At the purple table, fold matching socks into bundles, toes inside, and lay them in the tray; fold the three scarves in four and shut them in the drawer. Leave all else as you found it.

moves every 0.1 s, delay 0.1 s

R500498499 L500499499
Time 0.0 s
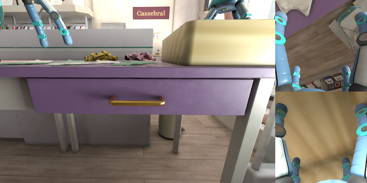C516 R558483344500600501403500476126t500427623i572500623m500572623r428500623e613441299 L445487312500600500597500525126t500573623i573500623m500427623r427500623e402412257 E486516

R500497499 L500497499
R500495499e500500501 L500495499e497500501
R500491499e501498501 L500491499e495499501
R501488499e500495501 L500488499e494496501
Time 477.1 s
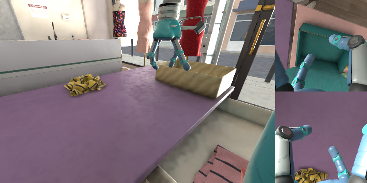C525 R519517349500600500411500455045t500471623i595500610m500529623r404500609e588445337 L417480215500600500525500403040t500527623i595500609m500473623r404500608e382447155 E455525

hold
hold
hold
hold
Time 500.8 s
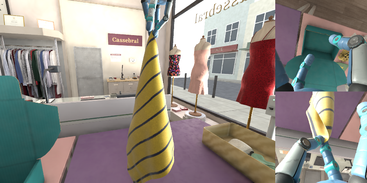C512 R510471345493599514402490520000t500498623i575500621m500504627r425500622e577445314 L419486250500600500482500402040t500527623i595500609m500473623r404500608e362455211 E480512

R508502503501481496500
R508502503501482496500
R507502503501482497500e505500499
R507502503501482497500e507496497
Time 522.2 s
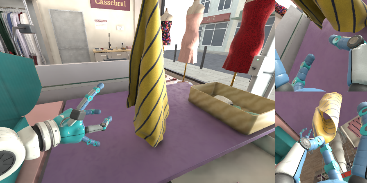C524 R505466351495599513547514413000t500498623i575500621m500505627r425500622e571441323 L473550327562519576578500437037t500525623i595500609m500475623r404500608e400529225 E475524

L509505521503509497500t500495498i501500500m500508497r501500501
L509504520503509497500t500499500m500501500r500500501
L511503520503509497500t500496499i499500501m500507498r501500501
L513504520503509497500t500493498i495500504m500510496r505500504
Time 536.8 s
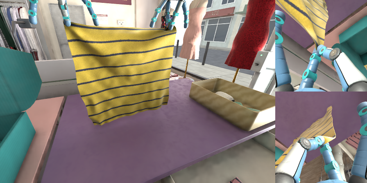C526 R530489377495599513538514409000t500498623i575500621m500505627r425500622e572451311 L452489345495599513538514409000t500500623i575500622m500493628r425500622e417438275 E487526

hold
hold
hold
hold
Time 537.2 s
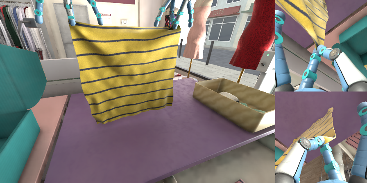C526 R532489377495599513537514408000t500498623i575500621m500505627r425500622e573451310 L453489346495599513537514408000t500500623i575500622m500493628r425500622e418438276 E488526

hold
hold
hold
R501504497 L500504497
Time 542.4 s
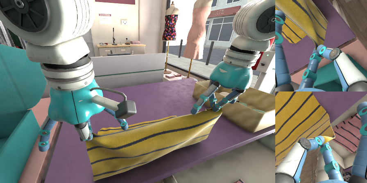C526 R554544326495599513536514408000t500498623i575500621m500505627r425500622e621471292 L473544296495599513535514407000t500500623i575500622m500493628r425500622e414452280 E488526

R499508511500502500500 L494509523501502500500
R499508512501502500500 L494508523500502500500
R497510515501502500500 L494509524500502500500
R495511518500502500500 L494511524
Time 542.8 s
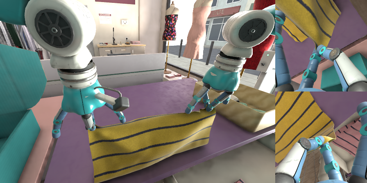C526 R553548331496599513533514407000t500498623i575500621m500505627r425500622e618474294 L471548307496599513533514406000t500500623i575500622m500493628r425500622e414457280 E488526

R494512520500502500500 L493512523500501500500
R494512521 L493512522500502500500
R494511522501501500500 L494512521
R493512522 L494512521e506512502
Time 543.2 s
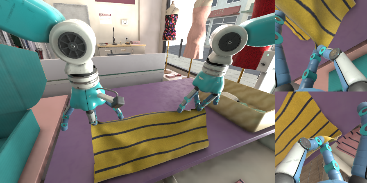C526 R551554340496599513531514406000t500498623i575500621m500505627r425500622e612478298 L468554318496599513530514406000t500500623i575500622m500493628r425500622e415463281 E488526

R493513521500501500500 L493513521500501500500
R494514521500502501500 L494514521500502500500
R494515519 L494515519
R494518517 L495517517501501500500
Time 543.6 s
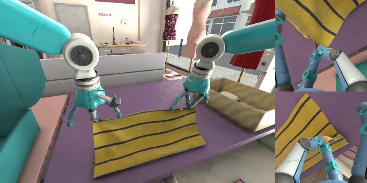C526 R548559350496599513529514405000t500498623i575500621m500505627r425500622e605483302 L465560327496599513529513405000t500500623i575500622m500493628r425500622e417469282 E488526

R495518517501501500500 L495518517
R495518517 L495519517500501501500
R495517515500501500500 L495517515
R495516513e479509504 L495516513
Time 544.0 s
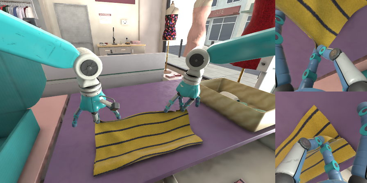C526 R545568358496599514527514405000t500498623i575500621m500505627r425500622e597489304 L462568336496599513527514405000t500500623i575500622m500493628r425500622e422479282 E488526

R496514511 L496514510
R497511508 L497512507
R497512506 L498512506
R497511507 L498511507
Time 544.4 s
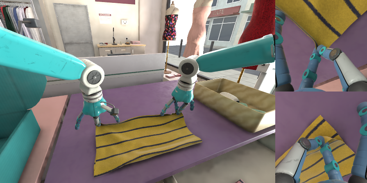C526 R543576363496599513527513405000t500498623i575500621m500505627r425500622e588494305 L461576341496599513527514405000t500500623i575500622m500493628r425500622e427488281 E488526

R497512507 L497512507
R497510506 L497511506
R498505503 L499506503
R500501500
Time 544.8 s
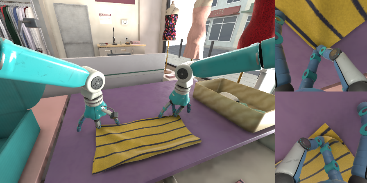C526 R542582366496599513527513405000t500498623i575500621m500505627r425500622e582498305 L459582344496599513527514405000t500500623i575500622m500493628r425500622e434495279 E488526

hold
hold
R500499499 L500500498
R501501499 L500501497
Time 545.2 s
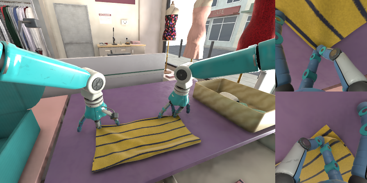C526 R542582367496599513527514405000t500498623i575500621m500505627r425500622e581499305 L459582344496599513527514405000t500500623i575500622m500493628r425500622e435496278 E488526

R501502499 L501501497
R501501499 L501501498
L501500498
hold
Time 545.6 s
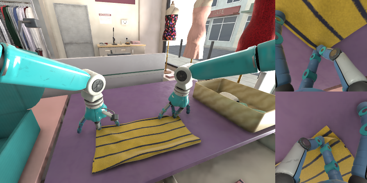C526 R542584367496599513527514405000t500498623i575500621m500505627r425500622e581499305 L459584344496599513527514405000t500500623i575500622m500493628r425500622e435496278 E488526

L500498499500501500500
hold
hold
R501499500t500523482i501500500m500459467 Lt500476481i501500500m500543465
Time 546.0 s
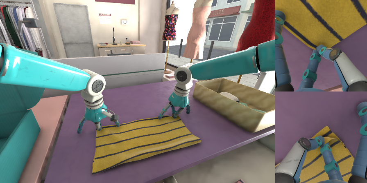C526 R542584367496599513527514405000t500498623i575500621m500505627r425500622e581499305 L460584343496599513526514405000t500500623i575500622m500493628r425500622e434496278 E488526

R500499501t500514489i505500498m500470480r495500497 L500499500t500486488i506500498m500531478r494500497
R499499501t500494499i514500493m500490491r487500493 Lt500505497i515500492m500510490r488500494
R500499501t500480502i519500488m500514496r484500491 L500498500t500520500i515500491m500488495r484500491
R500499501t500482501i514500491m500520497r486500491 Lt500518501i514500490m500480497
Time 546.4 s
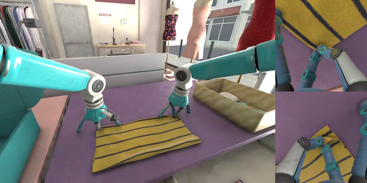C526 R542584367496599513527514405000t500498622i580500620m500505627r420500620e580499305 L460584344496599513526514405000t500501622i581500619m500494627r420500620e435496278 E488526

R499498501t500482500i510500493m500523496r491500493 L500498500t500521501i509500493m500480496r491500493
R499498501t500493500m500512499r494500495 Lt500509501i506500495m500489500
R499498501t500498500m500503500 Lt500503501m500498500r497500497
R499498501 L500499500r497500497
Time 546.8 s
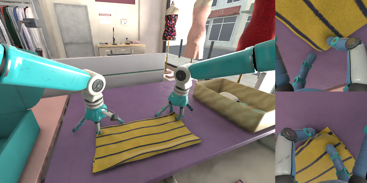C526 R542584368496599513527514405033t500477623i596500609m500523622r406500611e579499305 L460584344496599513526514405033t500523623i595500610m500477622r408500612e435496278 E488526

R500498501i502500498r499500499 Lr496500496
Rt500501500i502500498
hold
R500499499
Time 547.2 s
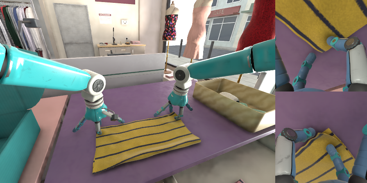C526 R542584369496599513527514405031t500478623i595500610m500522623r405500609e578500305 L460584344496599513526514405031t500522624i596500609m500478623r408500612e436497278 E488526

hold
R500498499 L499497499
R500491499 L499491499
R500485500 L500485499
R500482500 L501482499
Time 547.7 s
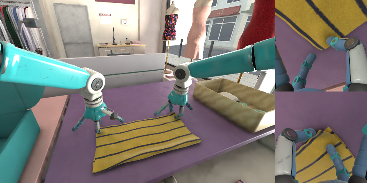C526 R542582369497599513527514405031t500478623i595500610m500522623r405500610e579499306 L459582344496599513526514405031t500522624i596500609m500478623r408500612e434495278 E488526

R500482500 L500482499
R500482500 L500482499
R500484499 L501484499e493486503
R501489499 L500489500e497491502
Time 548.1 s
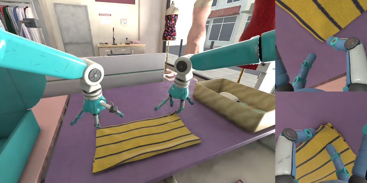C526 R542574369496599513527514405030t500478623i595500610m500522623r405500610e582495307 L459574344496599513526514405031t500522624i596500609m500478623r408500612e429489280 E488526

Le499498500
L500498499
hold
R498497498500501500500t500495500m500504500 L500497499500501500500t500504500m500496500
R492490491499508500500t500487500m500513500 L499491498499508500500t500512500m500488500
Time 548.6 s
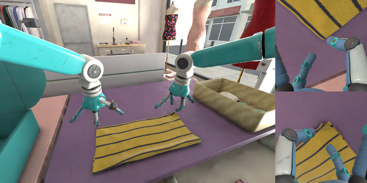C526 R542573369496599513527514405030t500478623i595500610m500522623r405500610e583493307 L459573344496599513526514405031t500522624i596500609m500478623r408500612e428487281 E488526

R486483484498516501500t500487500m500513500 L497483497499515500500t500513500m500487500
R483480480498519501500e504488503 L497479497498519501500
R483480479498519500500e502487503 L497479497498519501500
R483480480498519500500 L497480497498519501500
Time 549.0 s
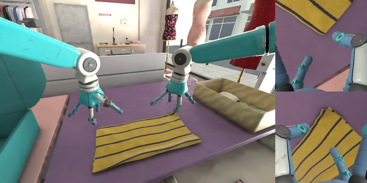C526 R536567363498599512507512401055t500465623i595500610m500533623r405500610e585490308 L458567343498599512507512401054t500534624i596500609m500467623r408500612e424483282 E488526

R483480480498519501500 L497481497498519501500
R482479480498519501500 L497480497498519501500
R483480480497519500500 L498479497497519501500e494487500
R483480480497519501500 L497480497497519501500e495487500
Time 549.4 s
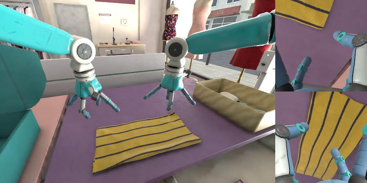C526 R529559355500600510478509403058t500464623i595500610m500535623r405500610e585486308 L457559342500600510478509403058t500536624i596500609m500465623r408500612e419477282 E488526

R482480480498519501500 L497480497498519501500e494488500
R482480480498519500500 L497479497498518501500
R482480480498519500500 L497480497498519501500
R483479480498519501500 L497480497498519501500
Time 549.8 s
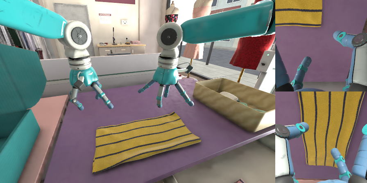C526 R521550346501600506451506413058t500464623i595500610m500535623r405500610e583483310 L456550342500600506451506413058t500536624i596500609m500465623r408500612e417471282 E488526

R483480480497519501500 L498480497498519501500
R483480480497519501500 L497480497498519501500
R483480481498519501500 L497480497497519501500
R483480480498519500500 L497480497497518501500
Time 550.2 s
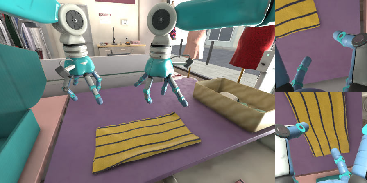C526 R513542338501600502428502431058t500464623i595500610m500535623r405500610e580480311 L454542341501600503427503431058t500536624i596500609m500465623r408500612e414467281 E488526

R484481481498518500500 L498481497498517500500
R490488488499511501500 L499487498499511500500
R497496496 L499495499
hold
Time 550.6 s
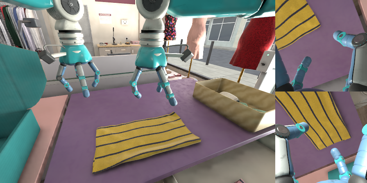C526 R507535331500600500413500450058t500464623i595500610m500535623r405500610e576478311 L453535340500600500413500450058t500536624i596500609m500465623r408500612e414465281 E488526

hold
B500500499
B499500492
B498500479
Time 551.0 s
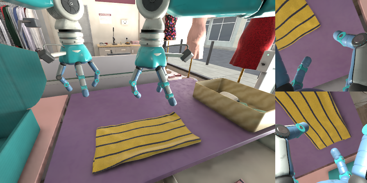C526 R506535331500600500413500450058t500464623i595500610m500535623r405500610e576478311 L453535340500600500413500451058t500536624i596500609m500465623r408500612e414465281 E488526

B497500465
L502498499 B495499452
R501499499 B494497442
R501499499 L501499499 B493495434
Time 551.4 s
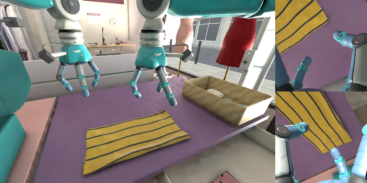C526 R507535331500600500413500450058t500464623i595500610m500535623r405500610e576478311 L453535340500600500413500450058t500536624i596500609m500465623r408500612e414465281 E488526

R501499500 L501499500 B493493428
B493491424
L501498500 B493488425
B494486428
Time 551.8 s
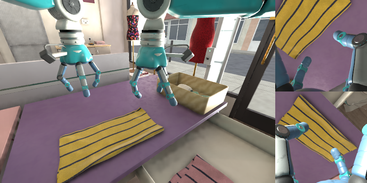C526 R507535331500600500413500450058t500464623i595500610m500535623r405500610e577478311 L454535340500600500413500450058t500536624i596500609m500465623r408500612e414465281 E488526

B496484433
R501499500 B498481443
B500479460
R499499500 B501478478
